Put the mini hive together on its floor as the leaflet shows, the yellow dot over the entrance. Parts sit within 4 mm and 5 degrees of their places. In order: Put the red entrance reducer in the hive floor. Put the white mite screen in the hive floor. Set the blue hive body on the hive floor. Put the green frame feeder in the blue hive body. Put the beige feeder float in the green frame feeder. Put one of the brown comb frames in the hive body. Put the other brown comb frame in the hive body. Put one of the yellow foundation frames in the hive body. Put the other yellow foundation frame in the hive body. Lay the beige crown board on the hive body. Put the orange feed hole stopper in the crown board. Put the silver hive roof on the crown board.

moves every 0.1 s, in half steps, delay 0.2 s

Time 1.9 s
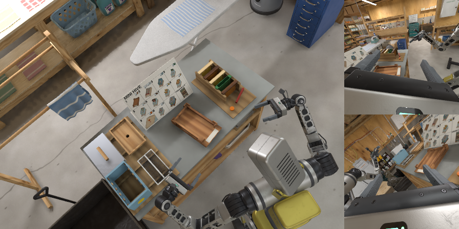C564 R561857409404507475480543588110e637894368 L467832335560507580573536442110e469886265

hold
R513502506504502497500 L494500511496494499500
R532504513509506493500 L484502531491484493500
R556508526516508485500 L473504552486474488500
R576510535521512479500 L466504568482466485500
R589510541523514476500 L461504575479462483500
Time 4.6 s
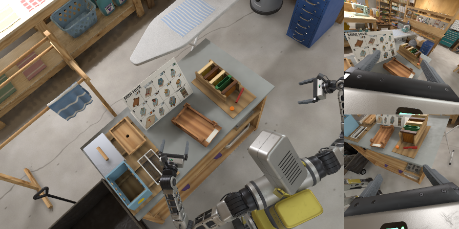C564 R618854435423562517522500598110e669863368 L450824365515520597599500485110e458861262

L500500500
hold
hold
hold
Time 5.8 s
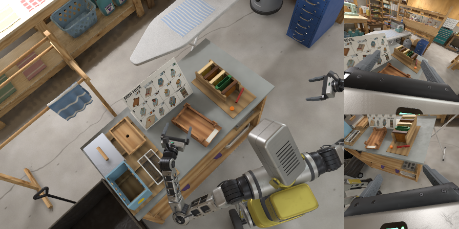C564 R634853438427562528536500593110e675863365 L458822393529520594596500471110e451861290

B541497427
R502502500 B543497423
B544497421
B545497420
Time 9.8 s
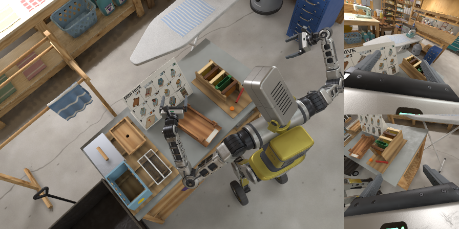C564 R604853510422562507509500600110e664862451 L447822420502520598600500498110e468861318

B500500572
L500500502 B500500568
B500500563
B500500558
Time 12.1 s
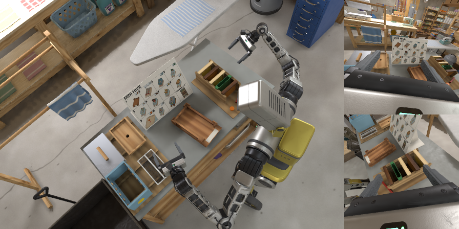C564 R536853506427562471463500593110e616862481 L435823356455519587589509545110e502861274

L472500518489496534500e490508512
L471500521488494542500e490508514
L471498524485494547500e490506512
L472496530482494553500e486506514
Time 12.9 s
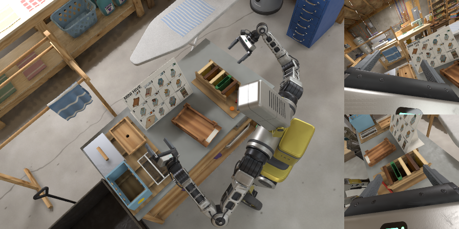C564 R536853506427562471463500593110e616862481 L424821367441501581556572541110e496863280

L497486549473490579500
L505484550475490576500
L509484549477488574500
L513484549480486572500
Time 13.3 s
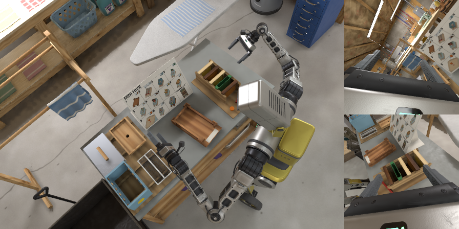C564 R536853506427562471463500593110e616862481 L423818378440482578504597526110e493865285

L522486551480486572500e490522540
L533484558480486572500e487518538
L546482566481488574500
L557482572481490578500
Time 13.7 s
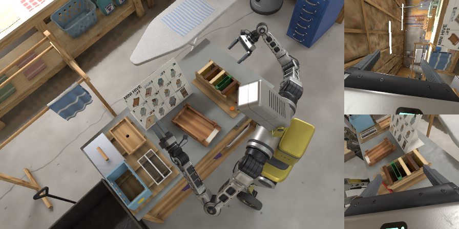C564 R536853506427562471463500593110e616862481 L429814391449460577445583506110e490870294

L572484578481490580500
L587488584484492583500
L602492588484494585500
L614500588485494589500e490510556
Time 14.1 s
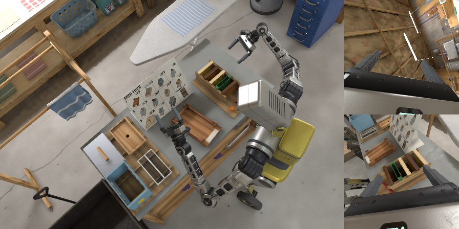C564 R536853506427562471463500593110e616862481 L446811409473446580407536493110e488874305

L624506589487496591500
L635516589489498593500
L640526582494500594500e491500560
L643536576496502596500e493500560
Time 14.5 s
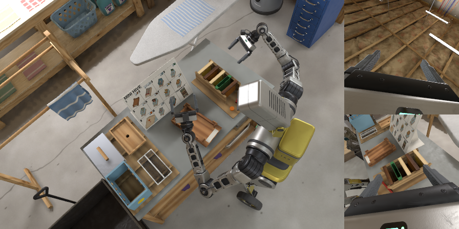C564 R536853506427562471463500593110e616862481 L473813428508447584406468489110e485875318

L642548572496504596500e492494558
L639558564498506595500e492490556
L634566555502508595500e492488556
L622574549504510594500e492486554
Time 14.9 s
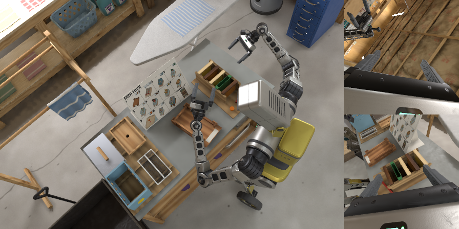C564 R536853506427562471463500593110e616862481 L500822442540463584442419492110e484875331

L611580540506512592500e493484552
L598584534507512590500e497482549
L583584530509512588500e499482547
L570582524508514584500e499480547
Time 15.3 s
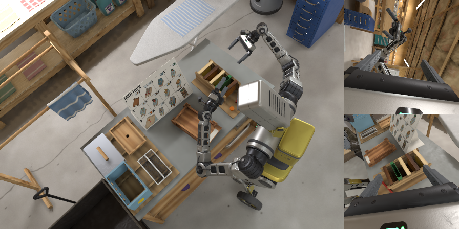C564 R536853506427562471463500593110e616862481 L527841452562500578515402488110e483872343

L556582520508514580500e501482544
L541576518509514577500e500482540
L531570518509514572500e502480538
L522562515508514568500e503480536
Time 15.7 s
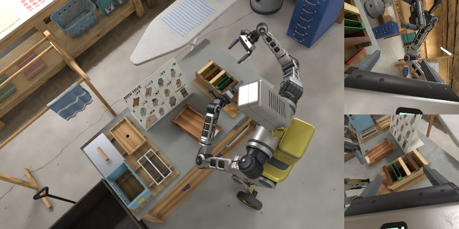C564 R536853506427562471463500593110e616863481 L538856456562529573560423479110e483868352

L514554512509514561500e503482532
L506546511508512555500e502484528
L502540512508510551500e504486526
L499532510507510546500e505486523
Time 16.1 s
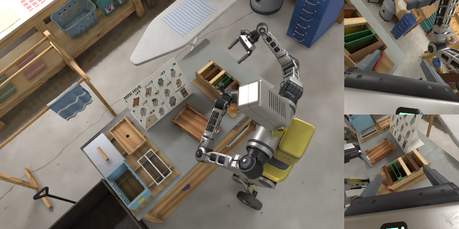C564 R536853506427562471463500593110e616862481 L541868459550551570586460467110e484865359

L497526508504508540500e503488520
L495520509503506534500e503490518
L495516507504506526500e502492514
L495512505503504520500e501494508
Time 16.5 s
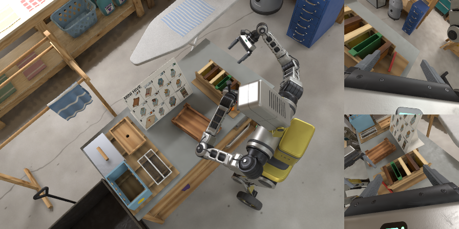C564 R536853506427562471463500593110e616863481 L540875461536562569591491460110e485862363

L496508503502502514500
hold
L500502500500500502500
hold
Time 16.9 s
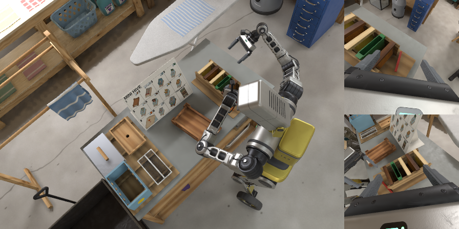C564 R536853506427562471463500593110e616862481 L540876462532564570591500459110e485861365

L502500500
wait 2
L500504502500500500460
L503522506498500502460
L508546511495500505460
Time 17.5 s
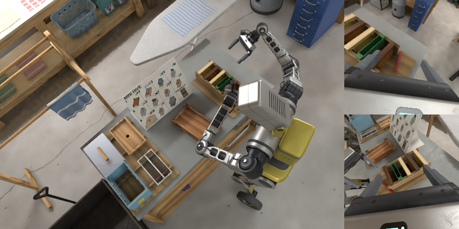C564 R536853506427562471463500593110e616862481 L540876462532564570591500459096e485861365

L511570517491500507460
L513588520489500510460
L513588520491500509500
L513576516493500509500
